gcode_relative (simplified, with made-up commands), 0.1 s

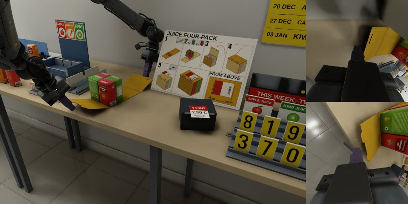R -22 -158 41, 40 30 -87, 70 51 50, 0. L 306 154 41, -27 -26 -93, -67 -64 38, 0. Base. Camera 181 -948 458, 13 88 -46, 99 -14 1

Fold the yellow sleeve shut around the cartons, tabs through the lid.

T1 G91 G1 X1.4 Y1.2 Z-1.0 A0.0 B0.0 C0.0 S1.1
T2 G91 G1 X-0.9 Y-0.6 Z-1.0
